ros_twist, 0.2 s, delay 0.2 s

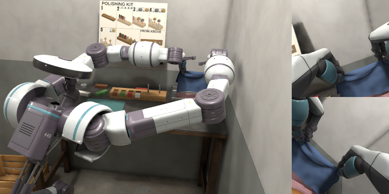R 1008 -401 1014, 45 0 -89, 79 46 40, 0, tips 21 54 154, 31 70 156, 6 59 154. L 933 -234 1013, 47 -3 -88, -79 -47 -40, 0, tips 20 -46 154, 30 -63 155, 6 -66 153. Base. Camera -586 -866 1582, 78 46 -43, 52 -85 3

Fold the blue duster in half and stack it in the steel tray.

right_twist: {linear: {x: 0.072, y: 0.031, z: -0.006}, angular: {x: 0.06, y: -0.11, z: 0.02}}
right_gripper: {position: 0.001}
right_thumb: {thumb_x: 0.000, thumb_y: 0.000, thumb_z: 0.000}
right_index: {index_x: 0.000, index_y: 0.000, index_z: 0.000}
right_middle: {middle_x: 0.000, middle_y: 0.000, middle_z: 0.000}
left_twist: {linear: {x: 0.072, y: 0.031, z: -0.004}, angular: {x: 0.06, y: -0.11, z: 0.01}}
left_gripper: {position: 0.000}
left_thumb: {thumb_x: 0.000, thumb_y: 0.000, thumb_z: 0.000}
left_index: {index_x: 0.000, index_y: 0.000, index_z: 0.000}
left_middle: {middle_x: 0.000, middle_y: 0.000, middle_z: 0.000}
cmd_vel: {linear: {x: 0.000, y: 0.000}, angular: {z: 0.00}}
